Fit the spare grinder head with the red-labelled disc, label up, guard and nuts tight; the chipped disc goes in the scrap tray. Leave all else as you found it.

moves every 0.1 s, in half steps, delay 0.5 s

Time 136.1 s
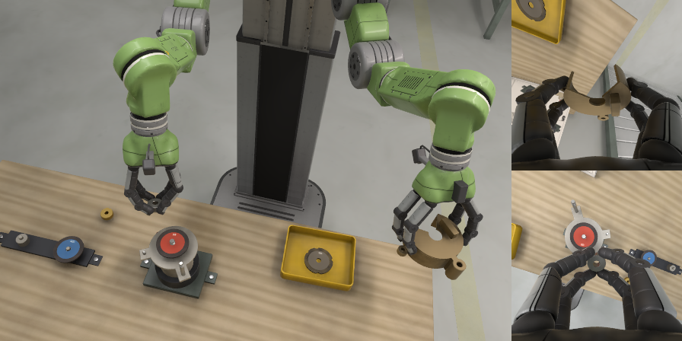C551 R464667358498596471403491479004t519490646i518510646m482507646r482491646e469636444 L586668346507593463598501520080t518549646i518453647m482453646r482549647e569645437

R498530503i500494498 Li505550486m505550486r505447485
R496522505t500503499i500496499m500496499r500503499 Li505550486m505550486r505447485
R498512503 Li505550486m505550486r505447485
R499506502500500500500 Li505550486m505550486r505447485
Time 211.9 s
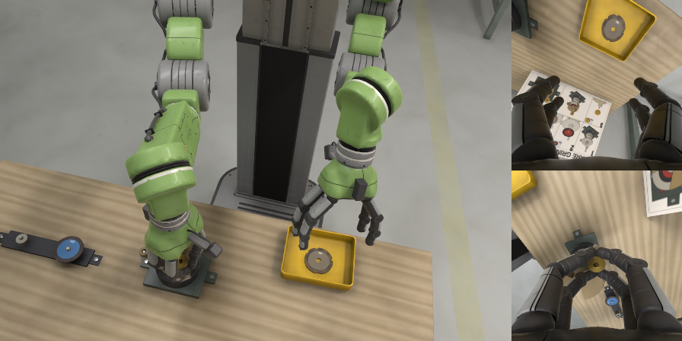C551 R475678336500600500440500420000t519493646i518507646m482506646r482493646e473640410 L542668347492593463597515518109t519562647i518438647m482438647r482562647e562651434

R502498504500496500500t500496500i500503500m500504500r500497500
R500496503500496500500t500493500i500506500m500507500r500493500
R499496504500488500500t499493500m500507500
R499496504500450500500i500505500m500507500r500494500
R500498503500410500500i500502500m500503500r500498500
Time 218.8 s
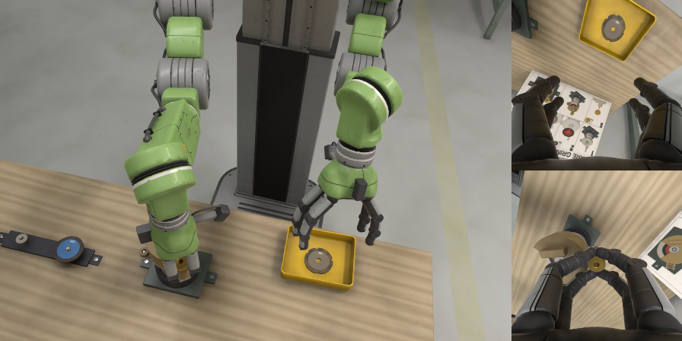C551 R475678337500600500515500401000t519492646i518506646m482507646r482494645e473639410 L542668347492593463597515518109t519562647i518438647m482438647r482562647e562651434

R499498504498562499500t500508496
R499498504500538500500
R499496504500514500500
hold
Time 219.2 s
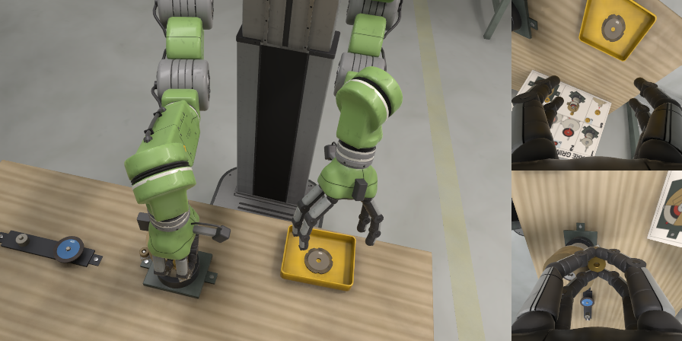C551 R475678337500600500472500404000t519492646i518504645m482508646r482496645e473640410 L542668347492593463597515518109t519562647i518438647m482438647r482562647e562651434

hold
R499494504t499503499i500500499m500491496r500502499
R499494504500502500500t499487502i500516503m500508500r500485503
R499492504t499469502i500535504m500527501r500466503
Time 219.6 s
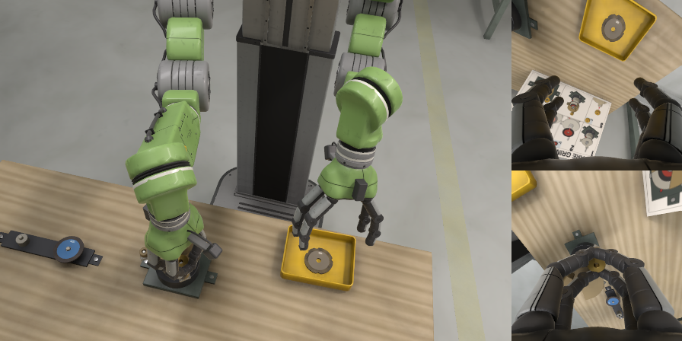C551 R475678336500600500446500416000t519494645i518501643m482508647r482498644e473640410 L542669346492593463597515518109t519562647i518438647m482438647r482562647e562651434

Rt500467501i500541503m500533500r500461502
R499494504t500476499i500533500m500528499r500470500
R499494504i500516499m500514499r500485499
R499488504i500505500r500490500
R498476506r500491500
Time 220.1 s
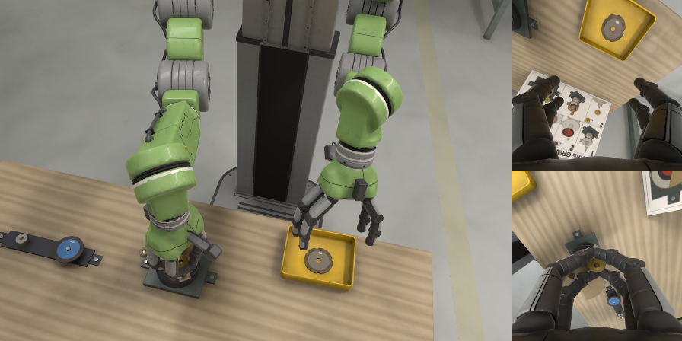C551 R475677336500600500445500416016t518481647i518513646m482516647r482485646e473640410 L542668347492593463597515518109t519562647i518438647m482438647r482562647e562651434

R493462509494498501500r500492500
R484456518487498500500r500497500
R466468534473498502500r500501500
R448482550462496503500r500502500e477564584 Le498502496
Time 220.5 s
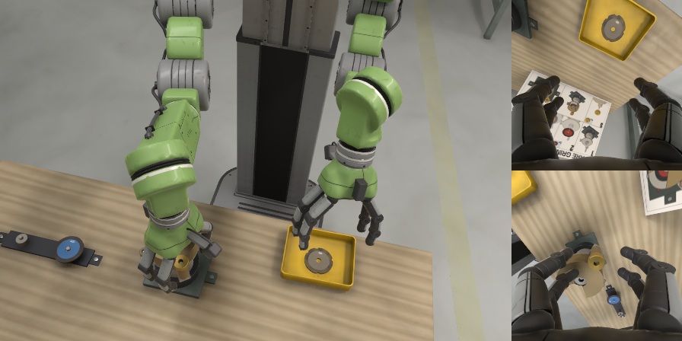C551 R475676336500600500445500417070t518457646i518544646m482543647r482461646e473639409 L542669346492593463597515518109t519562647i518438647m482438647r482562647e562651434

R431488562458494505500r500502500
R421486568461496507500
R416488571474496510500r500501500
R413486569489496511500
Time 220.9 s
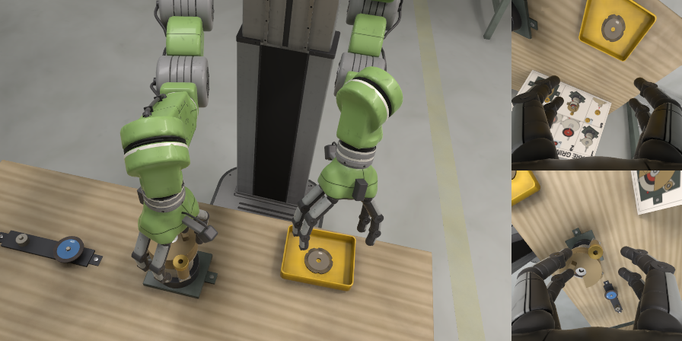C551 R471669339499599489446490417070t518457646i518543647m482543647r482455647e471642415 L542668347492593463597515518109t519562647i518438647m482438647r482562647e562651434

R413486569500496513500
R414488567506496512500
R419488564507496511500
R426488559505498509500
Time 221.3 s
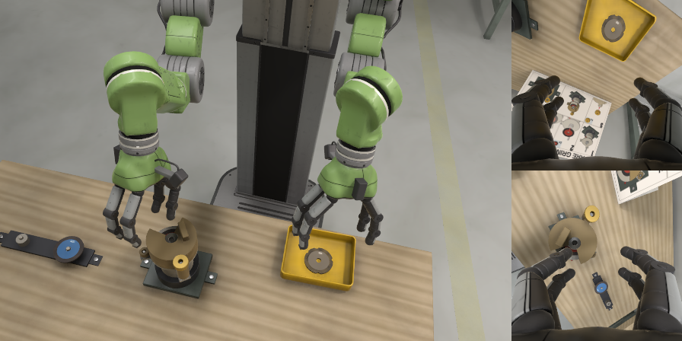C551 R455665353495592462450465421070t518457646i518543647m482543647r482456647e465657435 L542668347492593463597515518109t519562647i518438647m482438647r482562647e561652434

R439490549505498509500
R453492537505498507500
R470496525503500505500
R482498516
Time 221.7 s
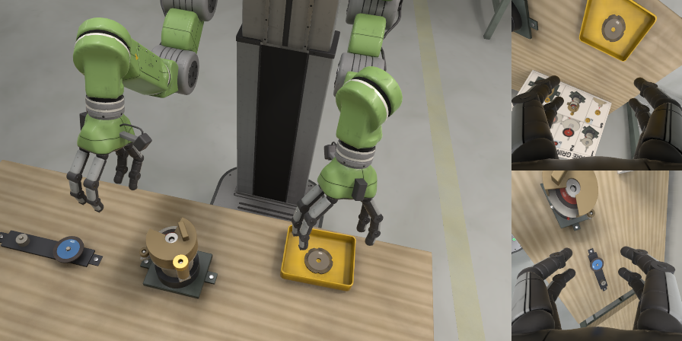C551 R437663367489592463456462419070t518457646i518543647m482543647r482457647e460657445 L542668347492593463597515518109t519562647i518438647m482438647r482562647e561652433

hold
R498498503502500501500
R500498503
hold
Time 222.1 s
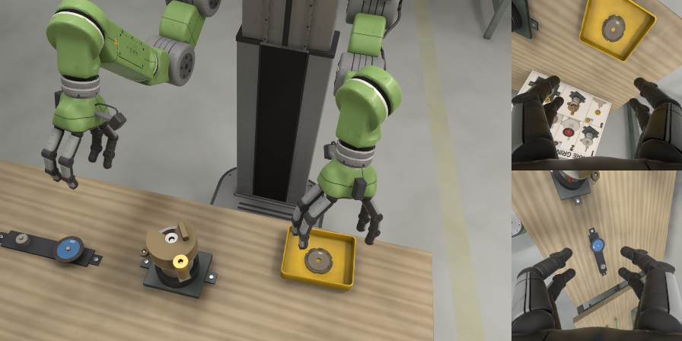C551 R426661375486592465458462417070t518457646i518543647m482543647r482457647e458656449 L542668347492593463597515518109t519562647i518438647m482438647r482562647e561652433

hold
hold
hold
hold
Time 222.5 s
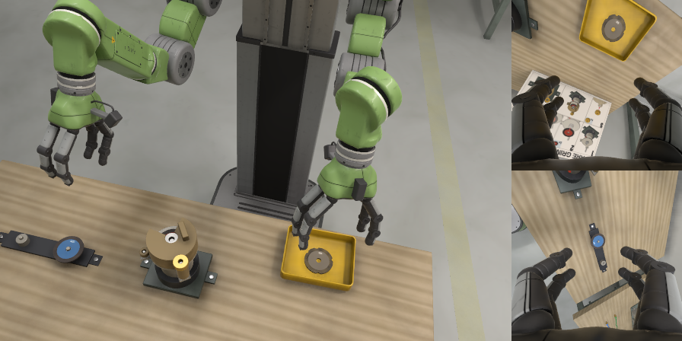C551 R425661376485593466459462417070t518457646i518543647m482543647r482457647e458655449 L542668347492593463597515518109t519562647i518438647m482438647r482562647e561652433

hold
hold
hold
hold
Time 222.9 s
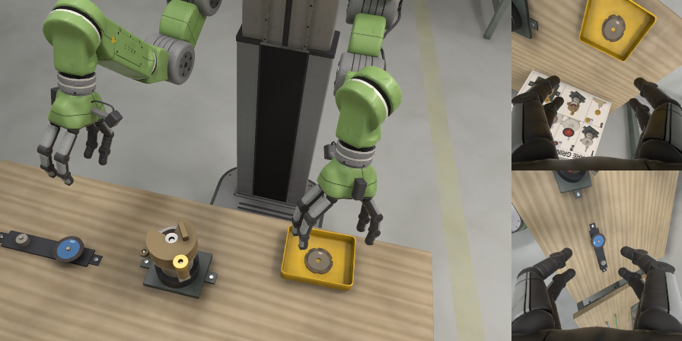C551 R425661376485593466459462417070t518457646i518543647m482543647r482457647e458655449 L542668347492593463597515518109t519562647i518438647m482438647r482562647e561652433

hold
hold
hold
hold
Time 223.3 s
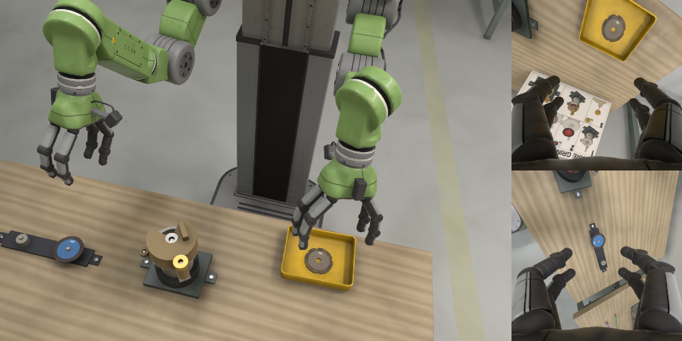C551 R425661376485593466459462417070t518457646i518543647m482543647r482457647e458655449 L542668347492593463597515518109t519562647i518438647m482438647r482562647e561652433

done
